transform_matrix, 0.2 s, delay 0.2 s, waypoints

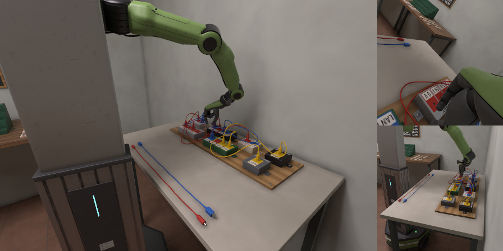R 110 -570 923, 13 7 -99, 78 61 14, 9, tips 15 30 124, 16 63 125, 6 44 74, -10 40 67. Base. Camera -705 -124 1258, 87 -34 -36, -37 -93 -2
matrix: -0.616 0.777 0.126 0.110 0.787 0.613 0.067 -0.570 -0.025 0.141 -0.990 0.923; gripper: 0.009; thumb: 0.015 0.030 0.124; index: 0.016 0.063 0.125; middle: 0.006 0.044 0.074; ring: -0.010 0.040 0.067
base: 0.000 0.000 0.000

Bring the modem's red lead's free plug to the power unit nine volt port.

matrix: -0.565 0.820 0.091 0.110 0.822 0.569 -0.016 -0.569 -0.065 0.066 -0.996 0.898; middle: 0.006 0.043 0.074
base: 0.000 0.000 0.002
